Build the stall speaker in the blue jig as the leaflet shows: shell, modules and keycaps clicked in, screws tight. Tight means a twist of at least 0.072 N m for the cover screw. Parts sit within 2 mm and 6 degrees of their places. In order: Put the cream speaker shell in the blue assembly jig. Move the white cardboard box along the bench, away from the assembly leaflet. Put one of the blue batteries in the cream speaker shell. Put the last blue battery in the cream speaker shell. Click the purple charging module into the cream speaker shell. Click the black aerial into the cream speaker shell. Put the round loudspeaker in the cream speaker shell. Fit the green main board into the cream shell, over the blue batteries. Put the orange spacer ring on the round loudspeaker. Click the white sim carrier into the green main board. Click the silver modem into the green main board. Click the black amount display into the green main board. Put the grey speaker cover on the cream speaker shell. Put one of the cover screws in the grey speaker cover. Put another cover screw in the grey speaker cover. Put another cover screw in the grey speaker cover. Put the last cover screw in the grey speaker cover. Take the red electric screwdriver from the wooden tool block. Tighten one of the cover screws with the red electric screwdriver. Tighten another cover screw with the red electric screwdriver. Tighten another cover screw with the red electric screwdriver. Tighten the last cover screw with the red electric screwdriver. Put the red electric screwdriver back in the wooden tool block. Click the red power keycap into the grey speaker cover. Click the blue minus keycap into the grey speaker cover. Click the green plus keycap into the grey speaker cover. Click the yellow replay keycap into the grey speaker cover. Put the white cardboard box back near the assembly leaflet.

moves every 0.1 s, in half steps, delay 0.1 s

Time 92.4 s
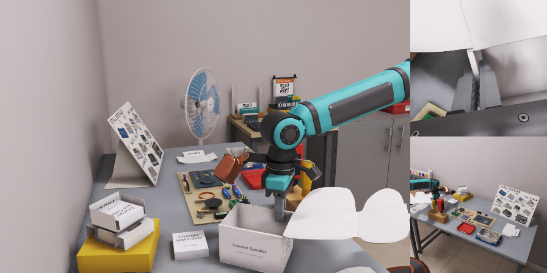C515 R548611454500600500458500409005

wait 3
R502498502
hold
hold
R500498502500500500511
hold
hold
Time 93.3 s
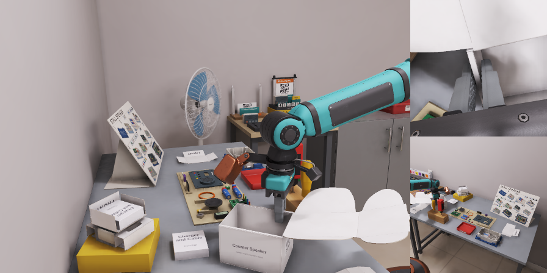C515 R548611454500600500458500409016

R502498500
R502486500
R502466500
R502448500
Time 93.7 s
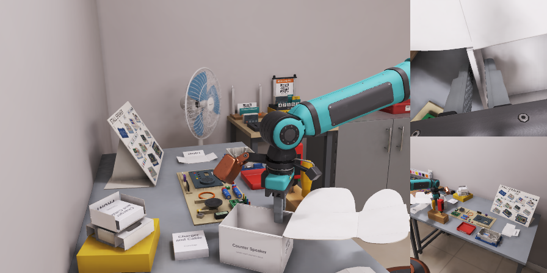C515 R548610454500600500458500409016

R502440500
R502446500
hold
hold
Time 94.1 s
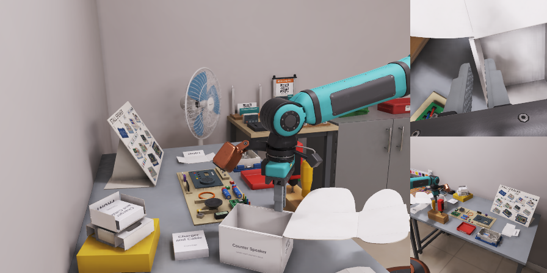C515 R548602454500600500458500409016

hold
R502496500
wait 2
R496500522500508500500
R489504548500516500500
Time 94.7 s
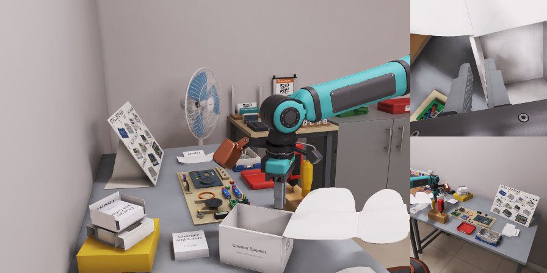C515 R548601454500600500458500409016

R480510584500528500500
R474514611500538500500
R467518635500546500500
R463518649500552500500
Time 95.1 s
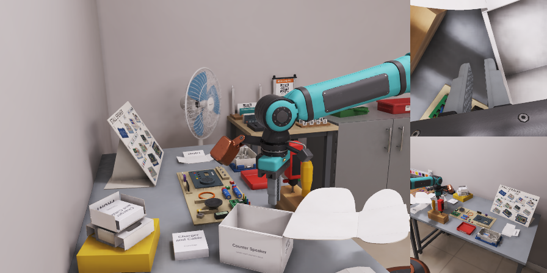C515 R545603464500600500448500415016

R461520655502554500500
R461520659502556500503
R461520659502556500500
R461520661502556500500
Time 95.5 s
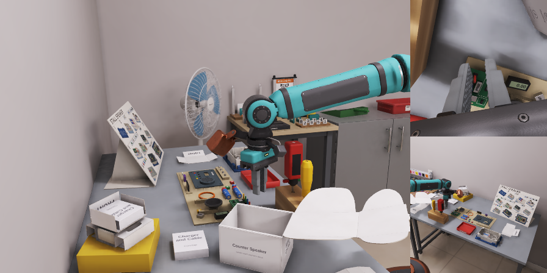C515 R538606490500600499423500436019

R461520661502554500500
R461520659502554500500
R463526649502552500500
R467530633502546500505
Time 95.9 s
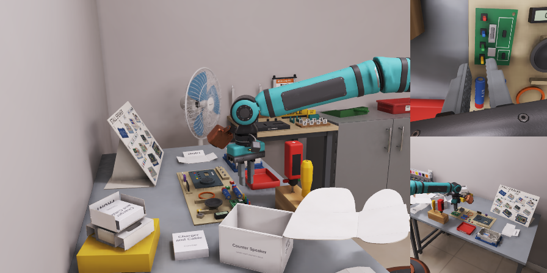C515 R531610515500600499408500462019

R478540598502534500500
R487544560
R495534528502510502500
hold
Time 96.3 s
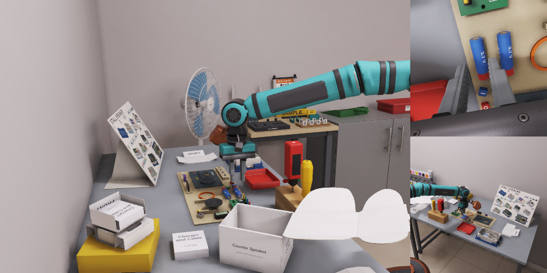C515 R527616530500600499402500479024

hold
R502500500502500500500
hold
R502498498
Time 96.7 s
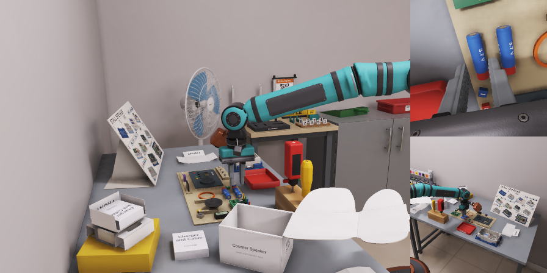C515 R527618531500600500402500480024

R502500498
R502514498
R502530498
R502542498
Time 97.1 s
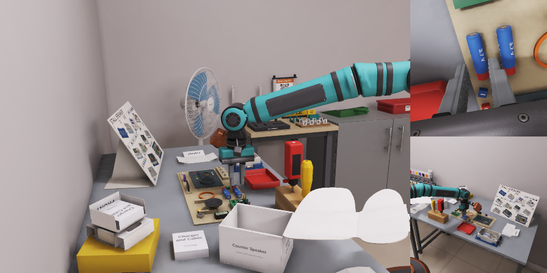C515 R527619531500600500402500480024

R502542498
R502530498
hold
R502504498
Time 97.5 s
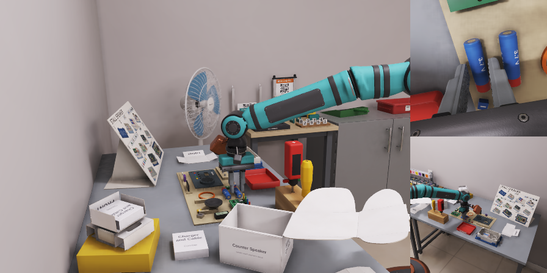C515 R527626531500600500402500480024

R502498498500500500476
hold
hold
hold
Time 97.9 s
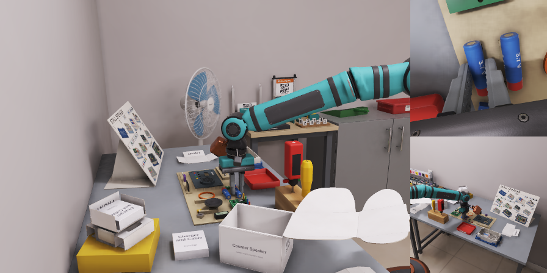C515 R527626531500600500402500480017

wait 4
R502496498
hold
hold
R502474500
R504452508
R507430534
R513424566
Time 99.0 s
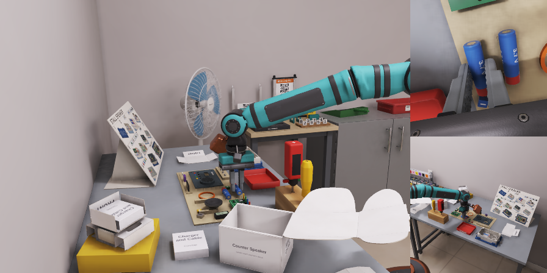C515 R527622532500600500402500480017

R516438606
R521462634
R525482653
R525492659
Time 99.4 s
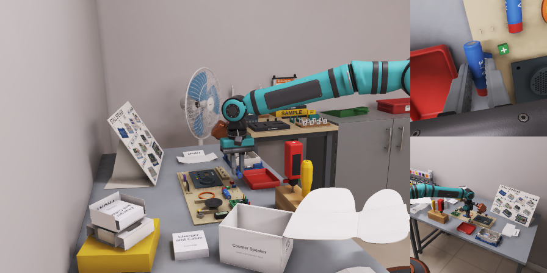C515 R529614551500600499402500480017

R527494661
R527496663
R527496663
R525496661
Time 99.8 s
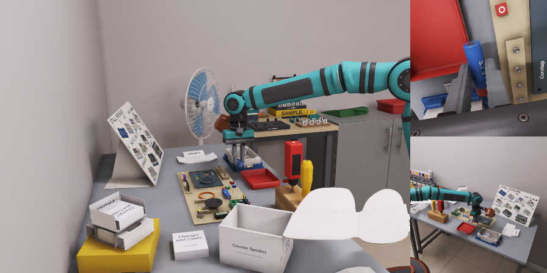C515 R532613573500600499402500480017

R525496655
R523496643
R520496616
R514498586
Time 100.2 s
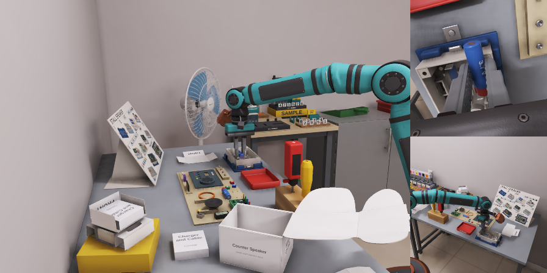C515 R536613597500600499402500480017

R511498552
hold
hold
hold
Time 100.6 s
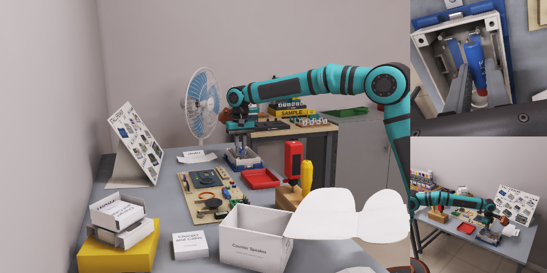C515 R537613606500600500402500480017

hold
R502518500
R502540500
R502552500
R500550500
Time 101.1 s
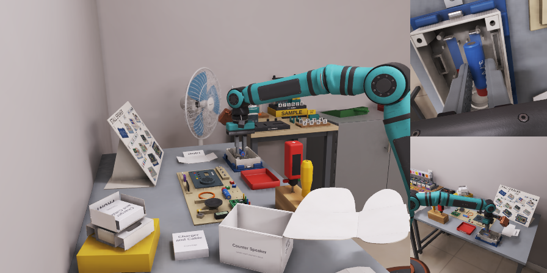C515 R537617607500600500402500480017

R502542500
R502536500
R502526500
R502522498
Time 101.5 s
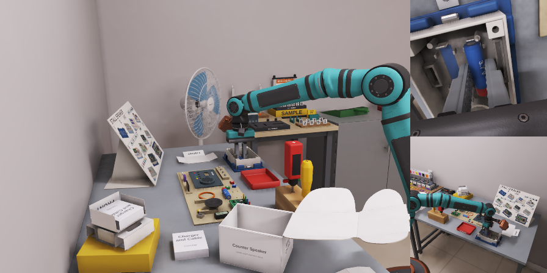C515 R537623607500600500402500480017

R502520498
R502518498
R502508498
R502502498
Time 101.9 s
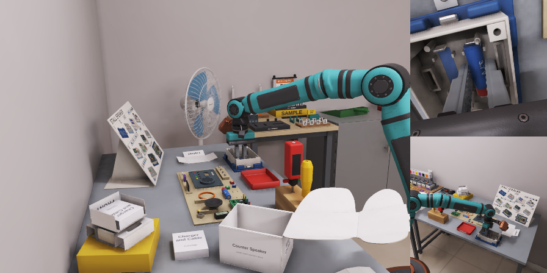C515 R537625607500600500402500480017

R502500498
hold
hold
R502500498500500502510
R502500498500500502505
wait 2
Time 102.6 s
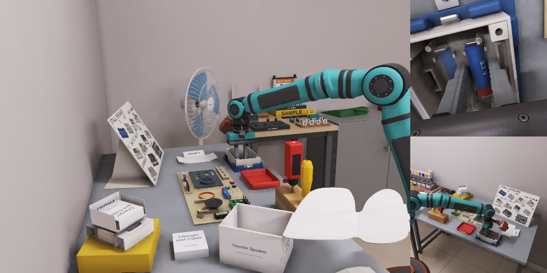C515 R537625607500600500402500480022

hold
R502496500
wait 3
R502472498
R502444498
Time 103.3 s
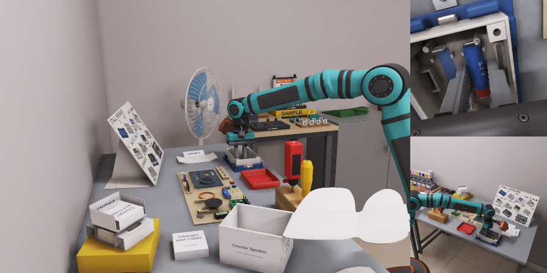C515 R537625607500600500402500480022

R502404498
R500380490
R491392454
R480424412
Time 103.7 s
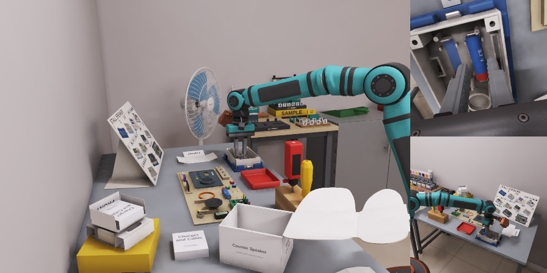C515 R537611606499600500402499480022

R469466371
R463496349
R461514339
R462522335500500500503
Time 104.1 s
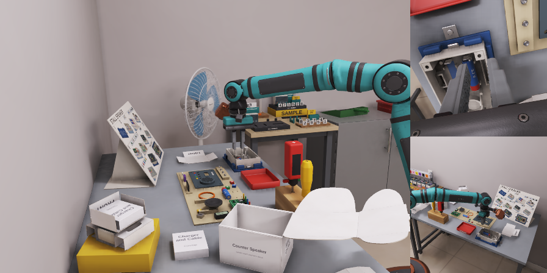C515 R532606587500600500402500480022

R462524333
R460524333
R460524333
R462522335
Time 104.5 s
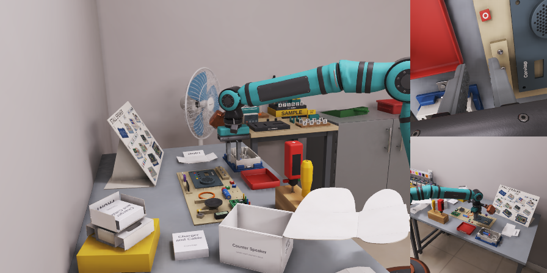C515 R526610564500600501402500480025

R461522341
R465524353498500500503
R472528385
R482532420
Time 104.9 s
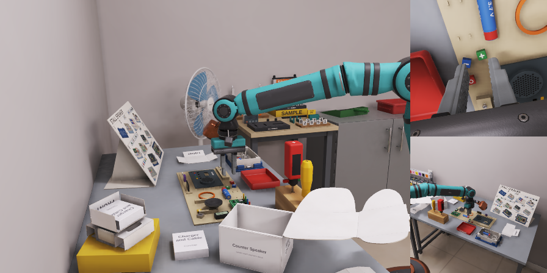C515 R519614537500600501402500480028

R491524456
hold
hold
hold
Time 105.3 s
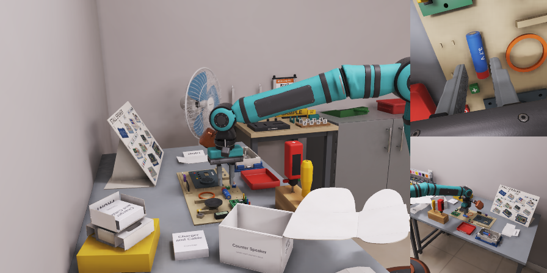C515 R517618529500600500402500480028

R502498498
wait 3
R502514500
R502532500
R502544500
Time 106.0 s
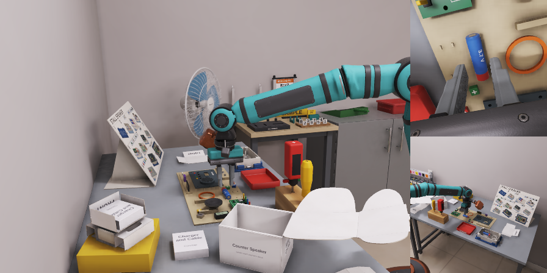C515 R517619529500600500402500480028

R504544498
R504530498
hold
hold
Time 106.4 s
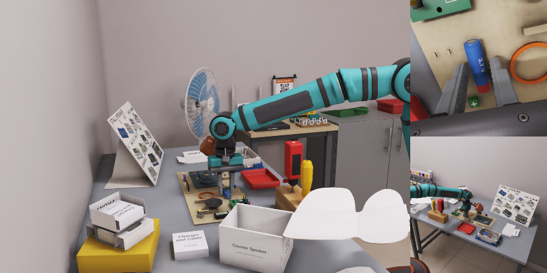C515 R517625529500600500402500480028

R502498500500500500472
hold
hold
hold
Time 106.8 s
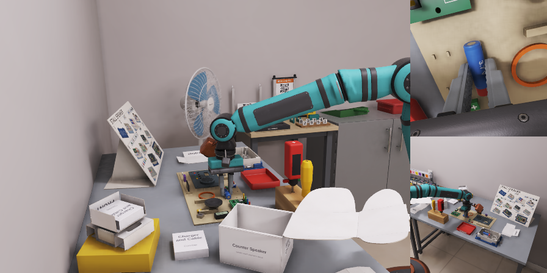C515 R517626529500600500402500480017

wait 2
R502472498
R504444504
R515418532
R527410569
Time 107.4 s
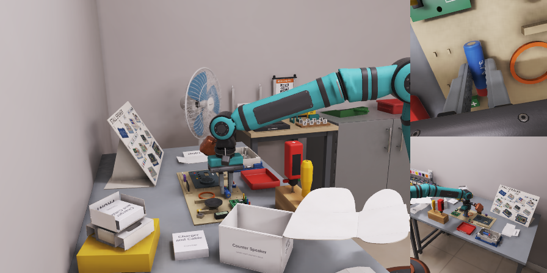C515 R517623529500600500402500480017

R542430609
R551460639
R559484657
R562496665
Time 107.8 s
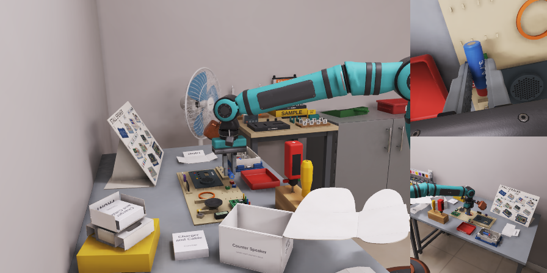C515 R522612543500600500402500480017

R564500667
R564500669
R564500669
R564502669
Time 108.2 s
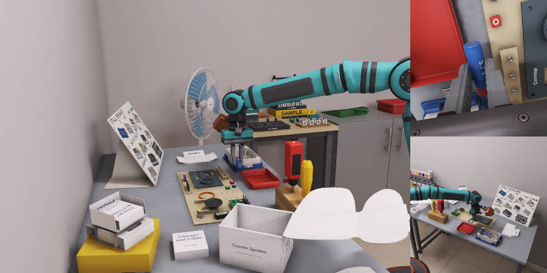C515 R533612573500600499402500480017

R563502663
R559502653
R549502627
R538500599
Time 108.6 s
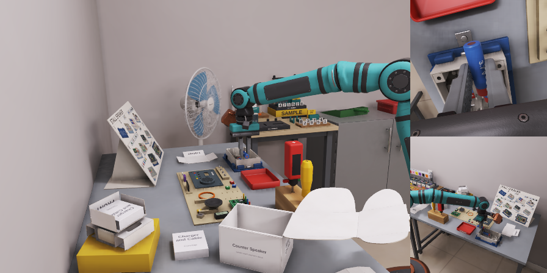C515 R541613596500600499402500480017

R523498561
hold
R506498510
hold
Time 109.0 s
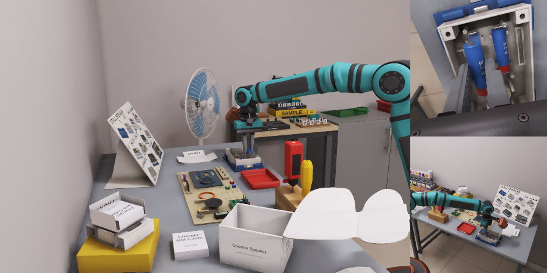C515 R545613608500600500402500480017

hold
hold
R502516498
R500536498
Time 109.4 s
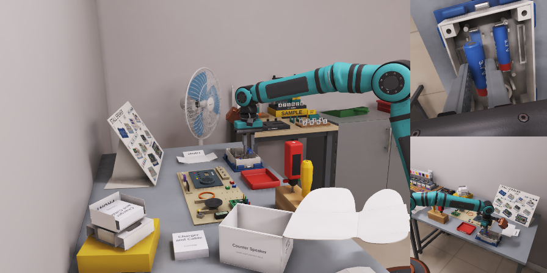C515 R545613609500600500402500480017

R500548498
R502550498
R502542498
R502532498
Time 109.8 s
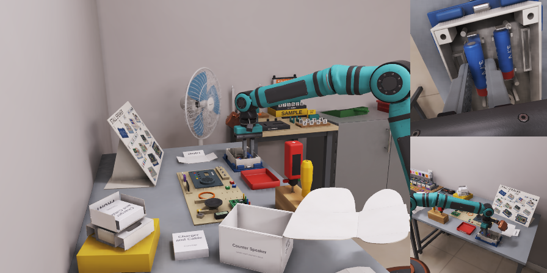C515 R545620609500600500402500480017

R502520498
hold
hold
hold
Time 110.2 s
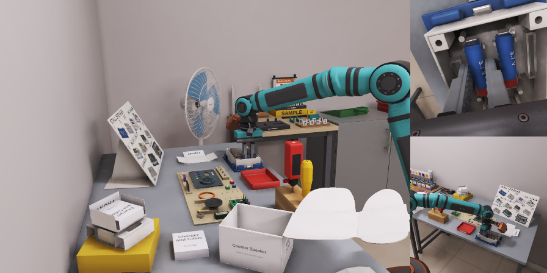C515 R545623608500600500402500480017

R502502500
R502498500500500502510
R502498500500500502505
hold
hold
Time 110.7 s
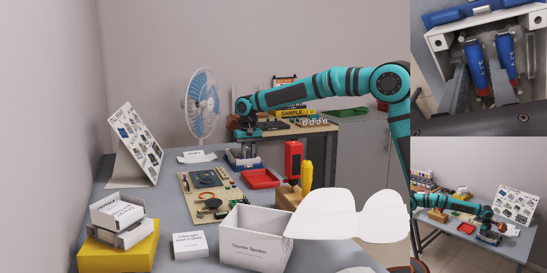C515 R545623609500600500402500480022

R502498498500500500500
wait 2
R502486498
R502474498
R502470498
R502474500
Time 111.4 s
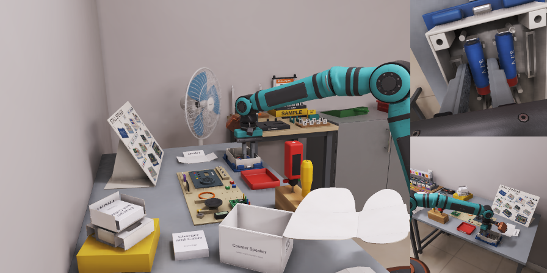C515 R545621609500600500402500480022

hold
hold
hold
R502496498500500500486
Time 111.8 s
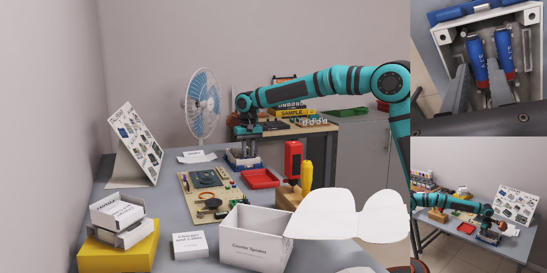C515 R545619609500600500402500480022

hold
hold
hold
R502498498
R502506498
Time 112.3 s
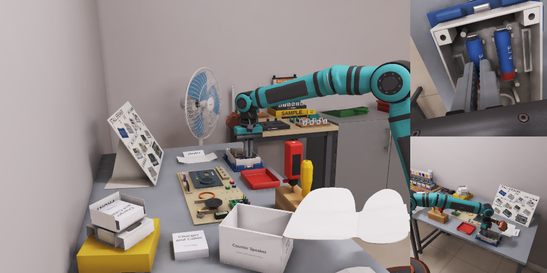C515 R545619609500600500402500480006

R502516498
R502518500
R502516500
R502518500
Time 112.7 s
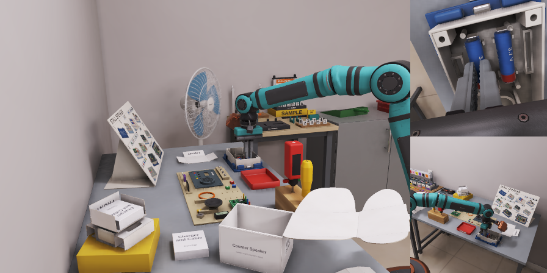C515 R545621609500600500402500480006

R502518498
R502508498
R502500498
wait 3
R502478498
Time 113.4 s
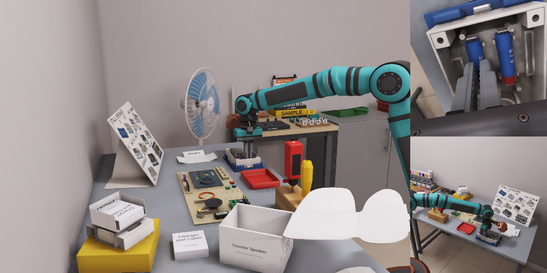C515 R545622609500600500402500480006

R502452498
R500412496500502500500
R490390490500508500500
R457408467500532500500
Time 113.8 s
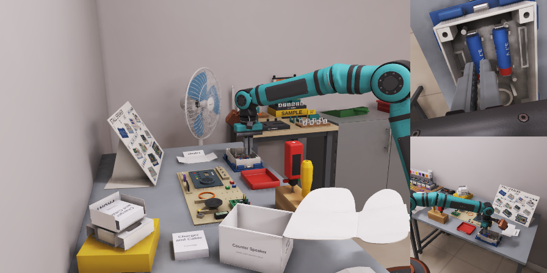C515 R545612608500600500402500481006

R417446442500556500500
R386486422500578500500
R372508413500586500505
R370516409500590500500
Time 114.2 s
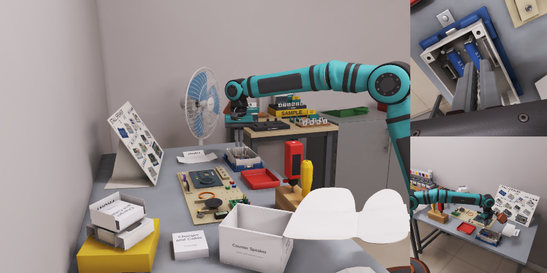C515 R532606600500600500401500510006

R368518409500592502505
R368520407500592502500
R366522409500592502506
R366522407498592500500
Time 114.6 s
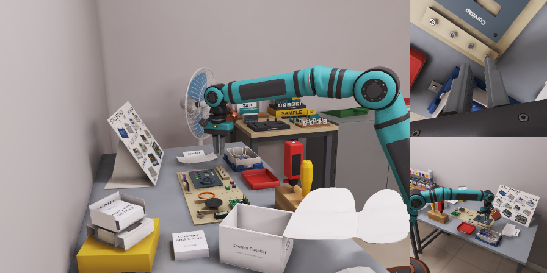C515 R509610584500600501421499562022

R368522409498592500505
R374520411498588500500
R384518419500580502512
R405514432500566502500
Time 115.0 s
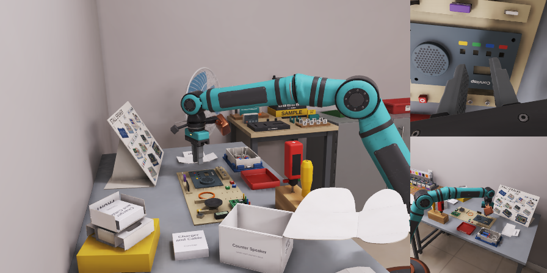C515 R488613570500600500459500591039

R429510448500550502500
R457504469498530502500
R480500484498516500500
hold
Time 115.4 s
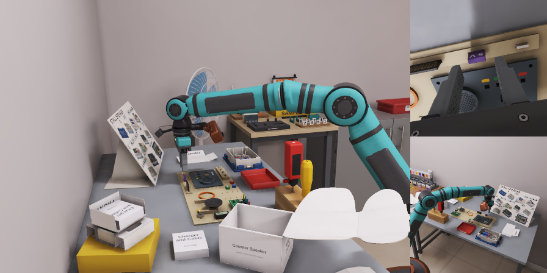C515 R479615564500600500480500598039

hold
hold
hold
R502514498
R502530498
